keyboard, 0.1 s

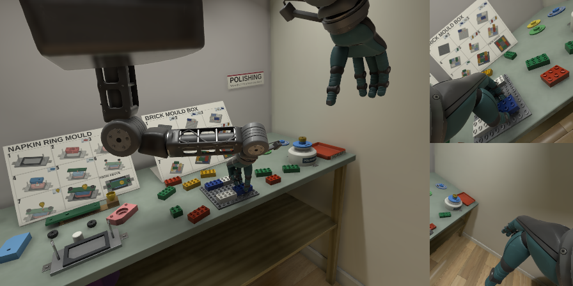R 261 76 452, 0 100 0, 87 0 50, 96, tips 15 -12 123, 21 106 124, 4 106 125, -13 107 122. L 58 393 690, 0 100 -1, 44 -1 -90, 27, tips 15 -26 124, 23 -68 125, 6 -68 125, -10 -43 56. Base. Camera 430, -3 32 95, 100 9 0

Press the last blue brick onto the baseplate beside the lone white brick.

L> f2 w1 x15
